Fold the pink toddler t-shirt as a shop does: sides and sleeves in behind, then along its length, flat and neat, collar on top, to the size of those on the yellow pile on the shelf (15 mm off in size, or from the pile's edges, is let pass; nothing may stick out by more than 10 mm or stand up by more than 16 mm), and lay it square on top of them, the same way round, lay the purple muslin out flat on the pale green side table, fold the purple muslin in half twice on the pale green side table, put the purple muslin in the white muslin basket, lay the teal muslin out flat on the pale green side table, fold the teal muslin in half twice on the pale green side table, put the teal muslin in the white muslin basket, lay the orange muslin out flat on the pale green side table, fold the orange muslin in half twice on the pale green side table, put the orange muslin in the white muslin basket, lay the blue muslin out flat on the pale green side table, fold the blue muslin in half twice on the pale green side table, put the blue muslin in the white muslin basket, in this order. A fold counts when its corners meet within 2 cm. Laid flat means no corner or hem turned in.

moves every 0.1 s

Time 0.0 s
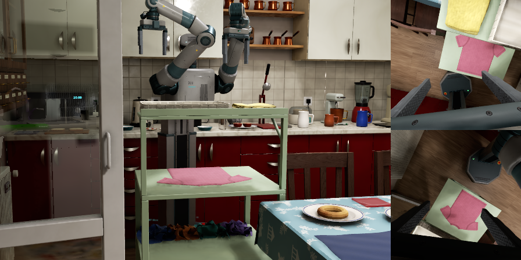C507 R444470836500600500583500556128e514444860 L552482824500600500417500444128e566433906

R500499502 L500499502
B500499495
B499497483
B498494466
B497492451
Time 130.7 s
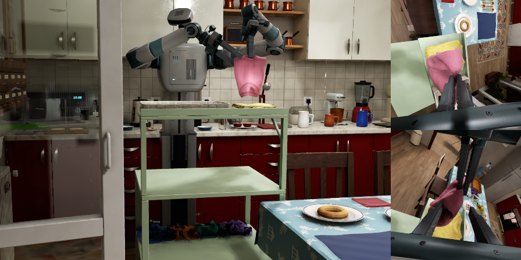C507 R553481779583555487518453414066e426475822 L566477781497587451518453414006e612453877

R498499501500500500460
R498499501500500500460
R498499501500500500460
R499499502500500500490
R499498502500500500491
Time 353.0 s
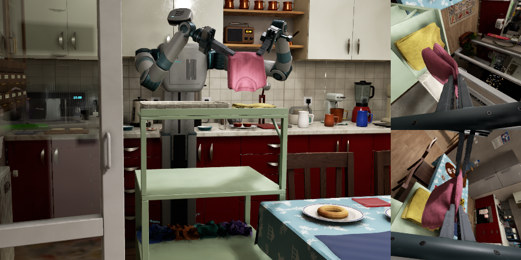C507 R546474771581549468515430430007e442502829 L576474777453557433514430430008e623488889

R520499461 L521499461
R514501465 L515501465
R509502469 L510501469
R507502471 L507502471
R507502471 L507502472
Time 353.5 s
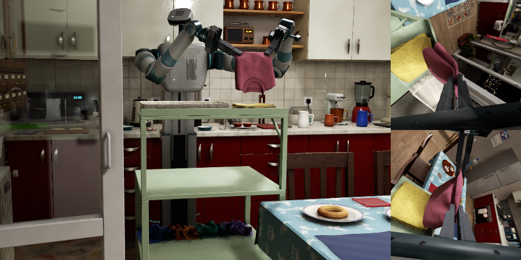C507 R552475757581549468515430431007e449493828 L582475763453557433514430430008e616484880

R508503471 L507503471
R508503471 L508503471
R508504471500501500500 L508503471
R507503471 L508503471
R506503474 L507503473
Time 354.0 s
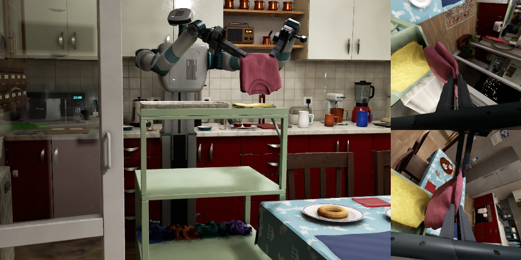C507 R557477744581549468515430430007e455483828 L586477750453557433514430430008e608479872

R503507483 L504507482
R501512493 L501512492
R498516500 L499517500
R498518503 L498518503e502509502
R497518504 L498518504e502510502
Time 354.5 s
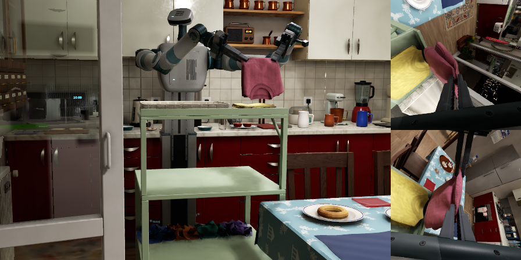C507 R558483741581549467514429431007e458481829 L587483747454557432514429431008e605479869

R497519505 L498518504
R496518509499500499500e499525503 L497517508498500499500
R495516513497500499500e495531503 L496515512497500499500
R495515516496500499500 L495514515496500499500
R495513517496500499500 L496513517495500499500
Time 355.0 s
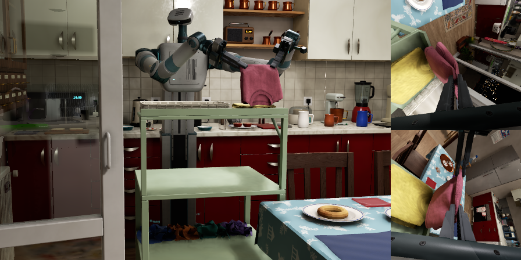C507 R557490744581547466514427433007e455492830 L586490750455556430513427433008e609487874

R495514517496500499500 L495514517495501500500
R495514517496500498500 L495515517495501499500
R496515517495499498500 L495515516496501499500
R495514516495499499500 L495515516496500499500
R495514516495499499500 L495514516495500500500
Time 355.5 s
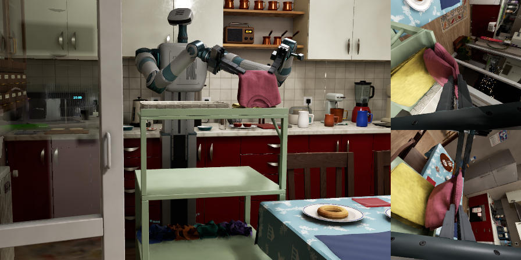C507 R555497750582543463513423438007e450506832 L585497756455552427512423438008e615497882

R495514516496500499500 L495513516495500500500
R496515517496500499500 L496513516495500499500
R496514517495500499500 L495514516495500499500
R495514516495500499500 L496515516495500499500
R495514516495500498500e494527511 L495514516495501499500
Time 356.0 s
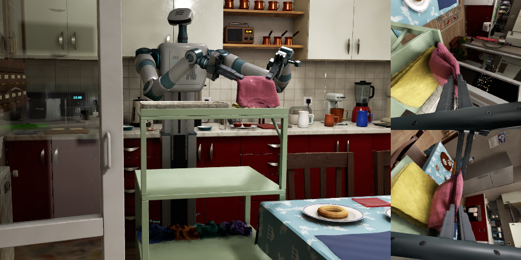C507 R554503756582540460512419443007e445516835 L584503762456547423512418443008e619505891

R495513515495500498500 L496513516495501499500
R496514515495500498500 L496513515495501499500
R496513515494500499500 L495514515494500499500
R496513515494500499500 L495513515494500499500
R496513515494499499500 L495513515494500499500
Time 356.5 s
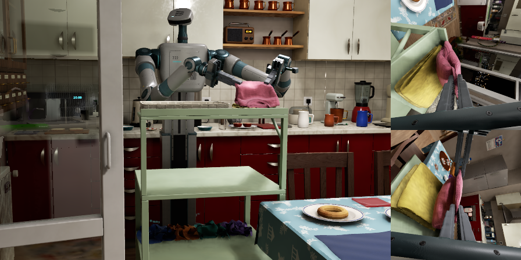C507 R553509762583535457510414449007e442527840 L583509768456541420510414450008e622513899

R495514515494499499500 L496512514494500499500e505513519
R496513515494499498500 L496513514494500499500
R496513515494500498500 L496514514493500499500
R496513515493500498500 L495513515493501499500
R496513514493500498500 L496513515493501498500
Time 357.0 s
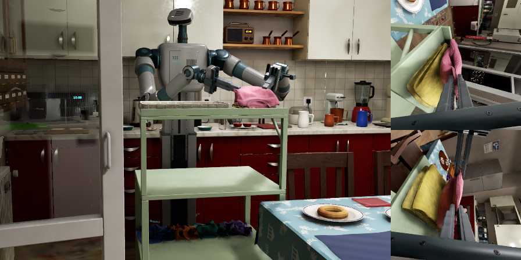C507 R552515767584530455509410457007e438535845 L582515773457535417509410458008e624518908

R495514514493500499500 L496513515494500498500
R496512514494500499500 L495512514494500499500
R497508511 L496509510
hold
hold
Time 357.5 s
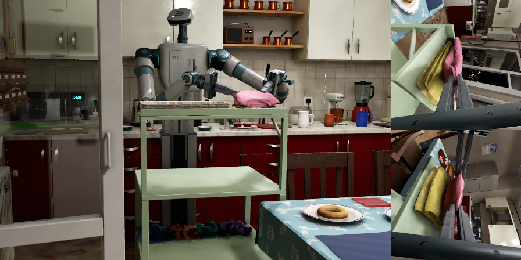C507 R551519771584526453508408463007e436542850 L581519777457530415508407463008e625523914

hold
R498499501
L498499502500500499500
L498498502
hold
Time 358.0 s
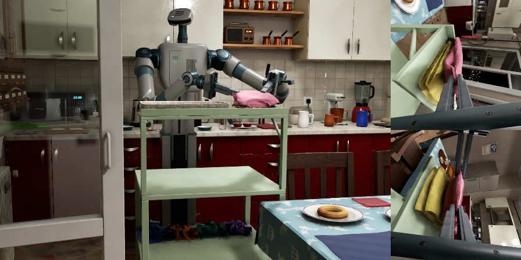C507 R551519771584526453508408463007e435542850 L581519777457531415507407463008e625523915

hold
R498501504498500499500 L498501504498500500500
R498503507496500499500 L498503507496500499500
R497505509494500498500 L497505510495499499500
R497506510494500498500 L497504511495499499500
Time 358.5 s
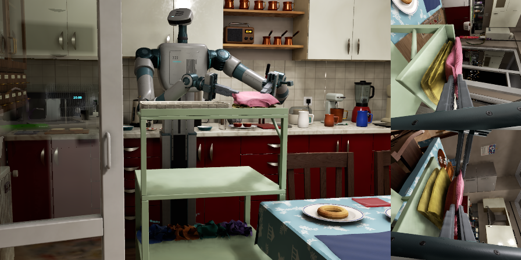C507 R551520773584523452507406466007e435544851 L581520779458528414507406466008e625524917

R497506510494500498500 L497505511495499499500
R497506510495500499500 L497505511494500499500
R497506510495500499500 L496506510495500499500
R497506510495500499500 L497506510495500499500
R497507510495500499500 L496506510495500499500
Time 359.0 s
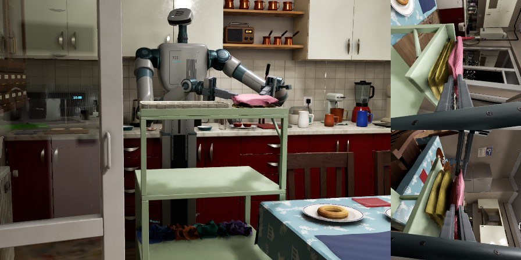C507 R550523777585519450505404473007e432549856 L580523783458522412505404473008e625528923

R497506509495500498500 L497506510495500499500
R498504507 L497504507
hold
R499499502499500500500
hold
hold
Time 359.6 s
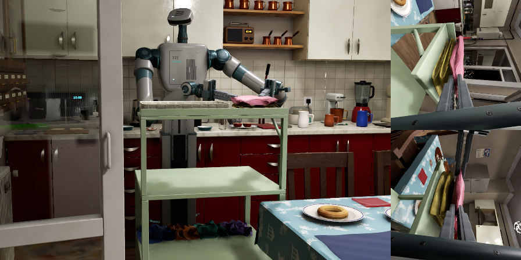C507 R550525778585516450505403476007e431551858 L580525784458519411505403476008e625530926

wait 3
L498498502
hold
hold
L498498501
hold
hold
R497502502499500500500 L497501501499500500500
R497504502498500500500 L497504502498500499500
R497504502 L497505502
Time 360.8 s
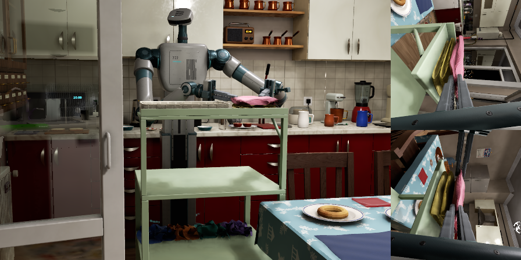C507 R550526778585516450505403477007e431552859 L579525785458519411505403477008e625530926

R498502502
L498500501499500500500
hold
hold
hold
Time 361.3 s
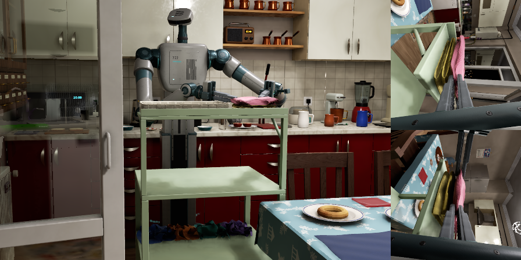C507 R550526779585516449505403478007e430552859 L579526785458518411505403478008e624531927

hold
R498499501500500499511 L498498501500500500511
hold
hold
hold
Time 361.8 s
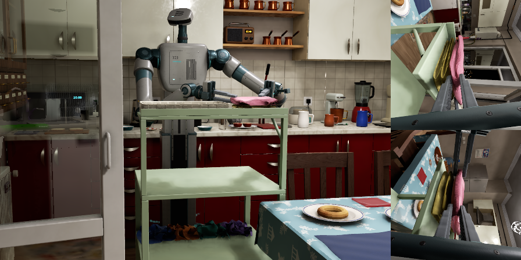C507 R550526779585514449504402478017e430552859 L579526785458518411505402479018e624531927

hold
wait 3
R493499504500500501500e498501501 L501499506
R488499508e493503503 L504499512
R483499511e489505505 L507498517
R481498513e486505505 L508498520501500499500
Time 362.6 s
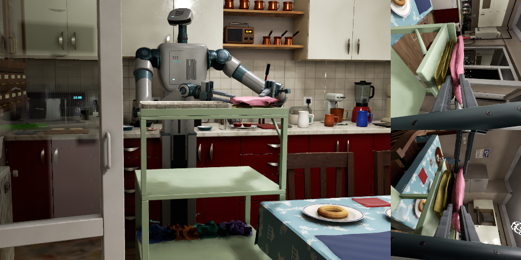C507 R546526781585515449504402478018e428553860 L580526788458518411505402478019e626530929

R481498512500499501500e485505504 L509498520
R482497512501499501500e487503503 L508497519
R485491511505500502500e494499499 L506492516505500501500
R488484510509501503500 L504487514510499502500
R490479510513502503500 L503481513514498502500
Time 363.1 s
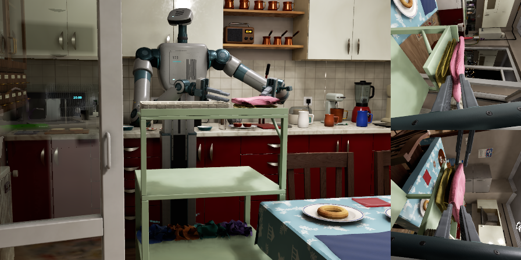C507 R541523785584520450507404472018e424555862 L584523794459523412506404472019e630526935

R491477510515502504500 L503479513515498502500
R491477511515502504500 L503479513515498502500
R492477509515502504500 L502479511516498502500
R497481501516502505500 L501482502517498502500
R502486492518502506500 L499486491519499502500
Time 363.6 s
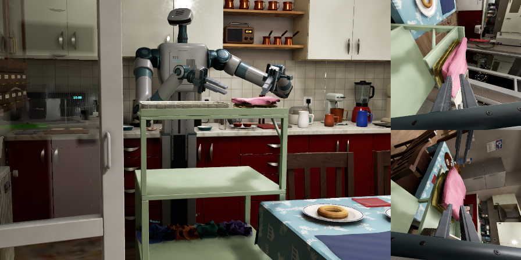C507 R538515788581535454511413452018e429548855 L585516798460541418510413452019e634516932

R506490484519503507500 L499489482520499503500
R508492481520503507500 L498491479520499503500
R508492481520503507500e530461474 L498490479520498502500
R508491482520503507500 L497490480520498502500
R508490484519502507500 L497489480521498502500
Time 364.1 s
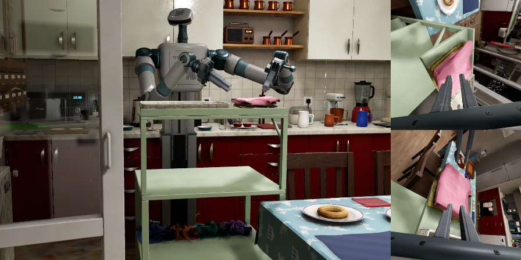C507 R542512779576554464516431430018e439533844 L585513789460561432514430430019e631509912

R507490483519503507500 L497489480521499502500
R507491482519503507500 L498489479521499502500
R507492481520503507500 L498490479520499502500
R508491482520503507500 L498490479520498502500
R507491483518502507500 L497490481519498502500
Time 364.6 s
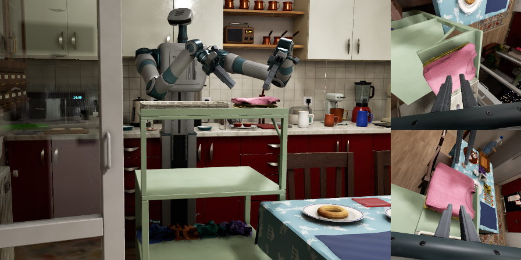C507 R546509772569570479519455413018e449514835 L585510780458576451517454413019e622498891

R505493489513502505500 L497492487514498501500
L497494494508499500500
L498497499
hold
hold
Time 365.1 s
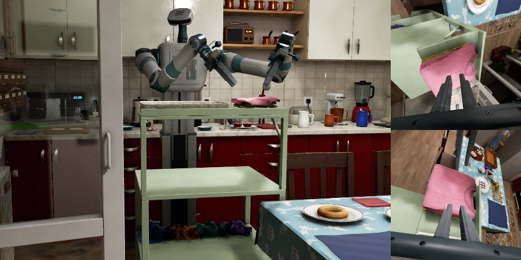C507 R547508769566574484519463409018e454505833 L585508777458581458519463409019e617491882

hold
hold
hold
L498499500
R497499501
hold
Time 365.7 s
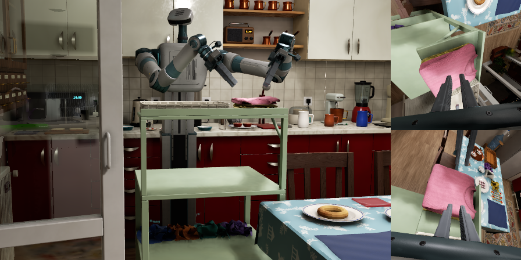C507 R547508769566574484519463409018e453505833 L585508777458581458519463409019e616491882

hold
hold
R497499508493499497526e495518505 L499500509493501499525
R495500515487498495500e488535510 L499500516486501499500
R492501522482498493500 L500501524481502498500
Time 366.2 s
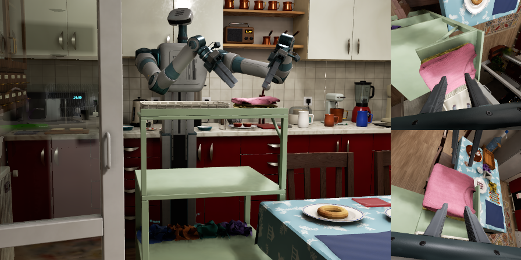C507 R546509770567571480519458411044e452509834 L585509778458579454518458411044e619494886

R492500525480497492500 L500500527478502499500
R492500525480497491500 L500500527478502499500
R492502524480497491500 L499501526478502499500
R492502523480497491500e478545523 L499501525478502499500e520524553
R492503523479497491500e479544525 L499503525478502498500
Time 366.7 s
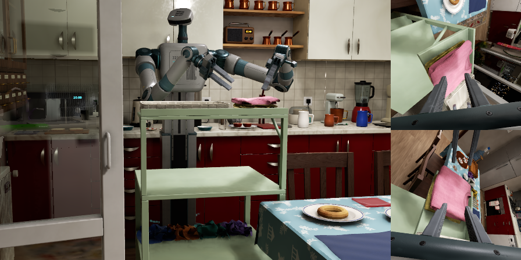C507 R544509780575555465516433428044e442529841 L585509788459562433515433428044e629506907

R493507521479497492500e478543528 L499507523478502497500
R493512519478497493500e477542530 L499513521478502497500
R494517516478497494500 L498516518477502497500
R493520514478497494500 L499519516477502496500
R494520514478497494500 L498520516477502496500
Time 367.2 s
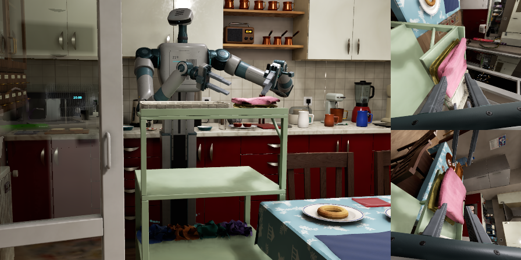C507 R542514787582535454511413452044e432546853 L585515796459541418510413452044e634515929

R494520514477498493500 L499520516477502496500
R494519515477498493500 L499519517477502496500
R494519514478498494500 L500518516478501496500
R495513510484498496500 L500513512484500497500
hold
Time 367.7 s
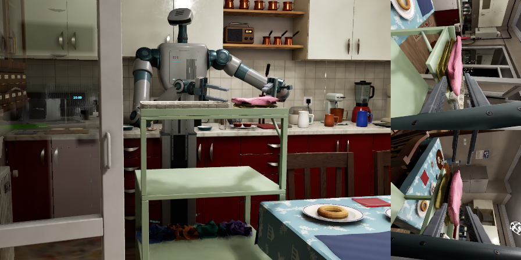C507 R540522792585514449505402481044e422558866 L586523802459517411504402480044e632523945

R498502502
hold
hold
hold
hold
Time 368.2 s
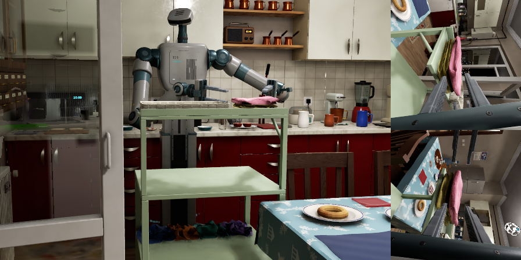C507 R540523792585512449504401483044e421559867 L586523802459514410504402483044e632524946

hold
R499498502 L499498502
hold
hold
hold
hold
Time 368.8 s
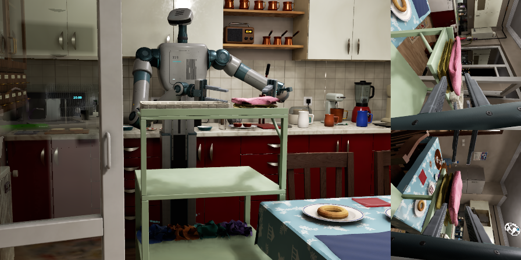C507 R540523792585512449504402483044e421559867 L586523803459514410504402483044e632524946

R506501496 L493501494
R513503492500500499500 L489502487499501500500
R516503490 L487502484
R515502491 L489501485
R512500493 L491500488
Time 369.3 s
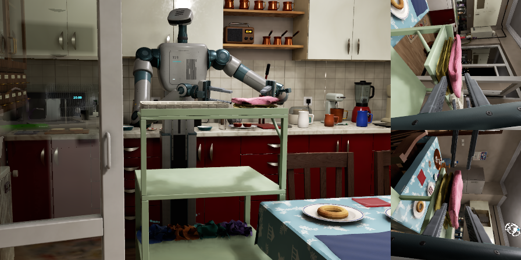C507 R545524789585512449503402483044e425558866 L583524798458514410504401483044e630527941

R510498494 L492499490
R510497494 L492498490
R510497494 L493497489
R510499494 L493498489
R509500494 L494499489
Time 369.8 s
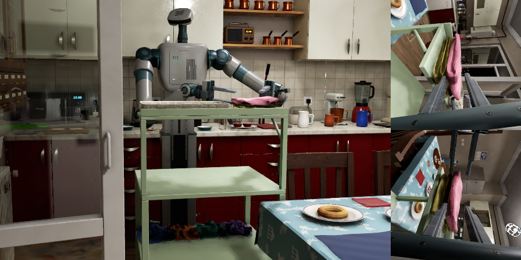C507 R550524786585511449503401483044e429556863 L581524793458514410503401484044e627530936

R506499496 L494499493
hold
hold
hold
hold
R499499501500501500460 L499498501500500500460
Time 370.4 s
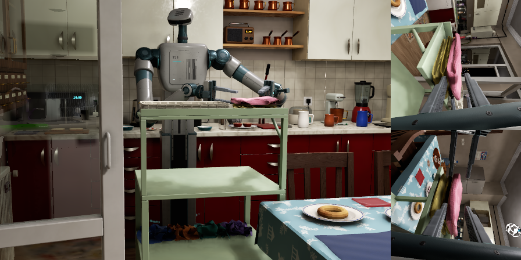C507 R551524785585512449503401483044e431555863 L580524791458514410504401483044e626531934

R499499501500501500460 L499498501500500500460
R499499501500500500467 L499498501500500500460
L498499501500500500494
L498499501
hold
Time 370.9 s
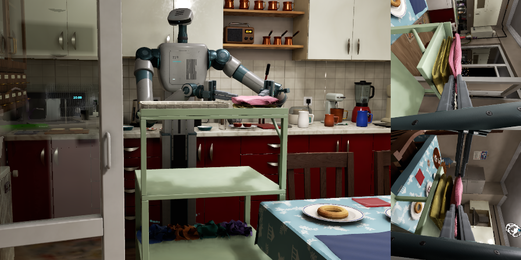C507 R551524785585512449503401483006e431555863 L580524791458514410504401483006e626531934

hold
hold
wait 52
R499489499504500501500 L499489499504500500500
R499480497508500501500 L499480496508500501500
R500471495511500502500 L500471494511499501500
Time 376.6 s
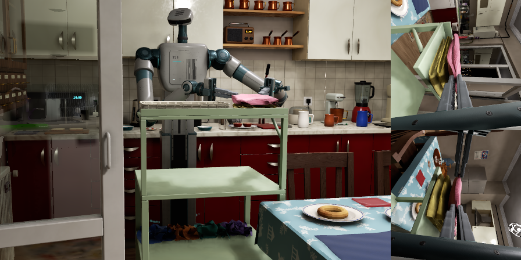C507 R551521785585515450504402478006e432553861 L580521791458518411504402479006e627529932

R500470495512500503500e518479479 L500469494512499502500
R500469494512500503500 L500469494512499502500
R500469494512500503500 L500469494512499502500
R500471491512501503500 L501470491512500502500
R501473488511501502500 L501471487511500502500
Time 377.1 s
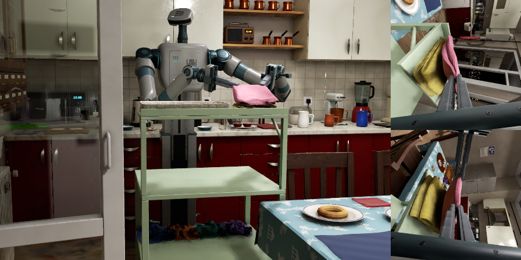C507 R552509781584526453508408463006e438544852 L581509787458531415508408463006e629521922

R502474485510500502500 L501473485510500502500
R502474483510500502500 L502475483510500502500
R502474483510500502500 L502474483510500502500
R501474483510500502500 L502474483510500502500
R501474483510500502500 L502474484510500502500
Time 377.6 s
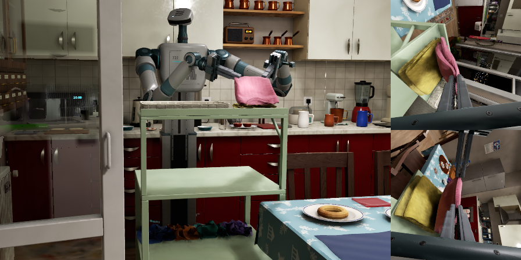C507 R553499774583535457510414450006e443531843 L582499780457542420510414450006e628512909

R502474484510500502500 L502474484509500502500
R502474484509500502500 L502474484509500502490
R502474483509500502500e517462485 L502474483509500501500
R502472482510500502500 L502471483510500501500
R502470482510500502500 L502469482510499501500
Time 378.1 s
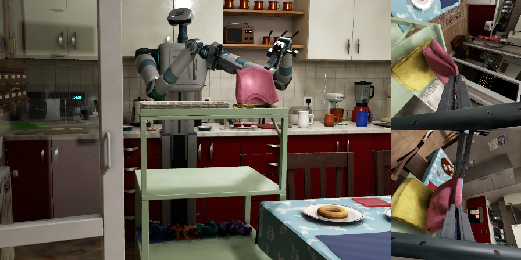C507 R555489766582543463513422439006e449516836 L584489772455551426512422439005e624502895

R502468482510501502500 L502468482510499502500
R502467482510501502500 L502467481510499502500
R502467482510501502500 L502467481510499502500
R501468484509500502500 L500469484510500501500
R491476497508500501500 L492476498508500501500
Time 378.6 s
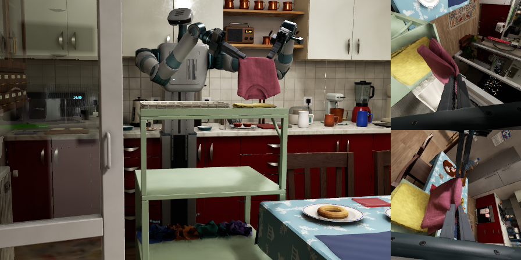C507 R556477759581550469515432428006e455496830 L585477765454559434515432428005e617486881

R481484513506500501500e495491496 L482484514506500501500
R473491527505501501500e487511498 L473491526505499501500
R470493533505500501500e485516499 L470493532505500501500
R469495534505500501500e484516499 L469494533505500501500
R469495533505499501500 L469495533505501501500
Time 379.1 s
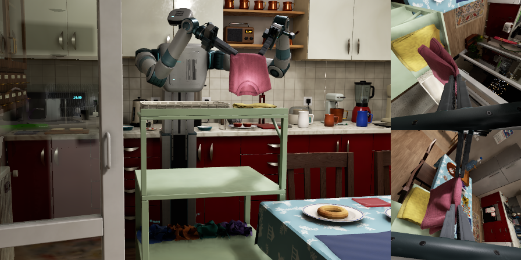C507 R546473769580553472515437424006e450497829 L575474774454563438516437424005e618484882

R468496532505499501500 L468496532505501501500e504501505
R469496532505499501500 L468496533505501501500e504501505
R468499535 L468498535e505502506
R468502538503500501500 L467501538503500501500e506505508
R467504540 L467503540
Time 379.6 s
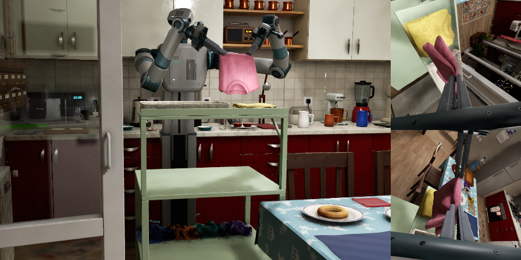C507 R534473782580555475515441421006e442504829 L563473788453566441517441421005e620485885

R467505541503499501500 L467504540502500501500
R467505541 L466505540502501501500
R466506540e469514501 L466505540
R466505540502499500500e462510500 L466505540502501500500
R468505538502500500500e455505498 L468505538502501500500
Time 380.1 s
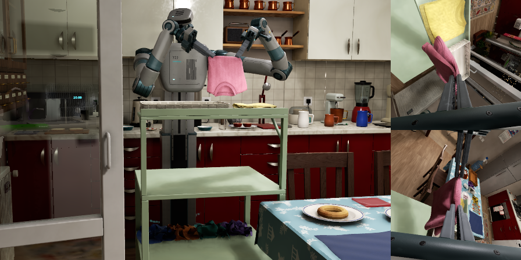C507 R521475797579556476516443419006e431511830 L550476803453566442517443420005e623488889

R476504529e464500498 L476503528
R486502518e479499499
hold
L499500502
R500500501
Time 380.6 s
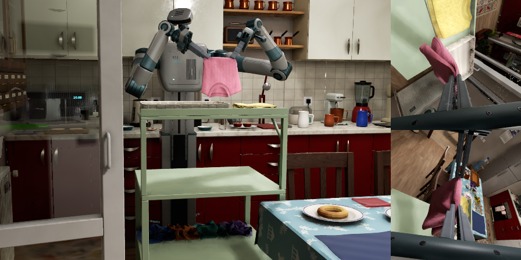C507 R517476803579556477516444419006e422511830 L546477808452567443517444419005e623488890

hold
hold
hold
hold
hold
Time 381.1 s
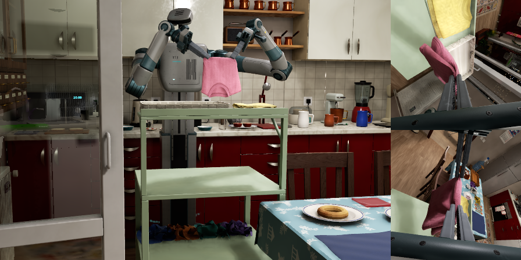C507 R517476803579556477516444419006e422511830 L546477809452567443516444419005e624488890

hold
hold
hold
hold
hold
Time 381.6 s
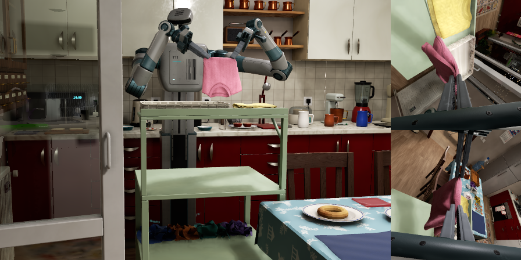C507 R517476803579556477516444419006e422511830 L546477809452567443516444419005e624488890

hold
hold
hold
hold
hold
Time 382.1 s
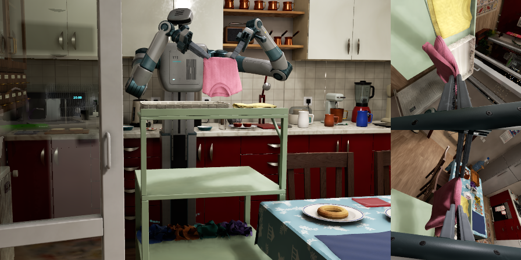C507 R517477803579556477516444419006e422511830 L546477809452567443516444419005e624488890

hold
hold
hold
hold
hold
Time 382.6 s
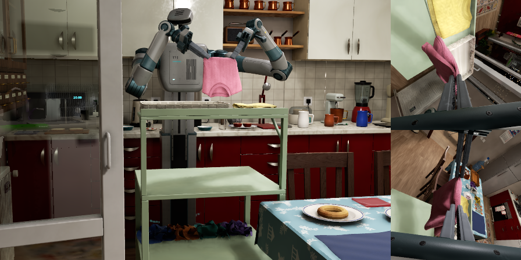C507 R517476803579556477516444419006e422511830 L546477809452567443516444419005e624488890

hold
R497501502 L497500502501500500500
R492510504501500500500 L492510505
R485521507502499501500 L485520508502500501500
R480529510503499501500 L480530510502500501500
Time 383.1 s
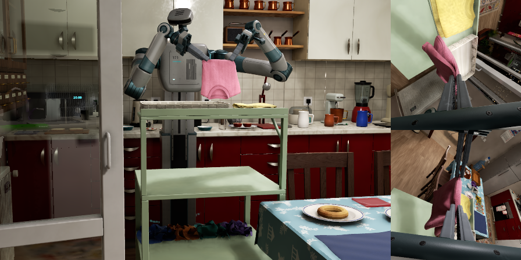C507 R515481804579557478516445418006e420514831 L544480810452568444517445418005e623490890

R477533511 L478533511503500501500
R477534511503500500500e479531516 L477534511503500501500
R477535512503500500500e479531518 L477534512503500501500
R478535511503500501500e479530519 L477534512503500501500
R478534511502499501500e477528520 L478534512
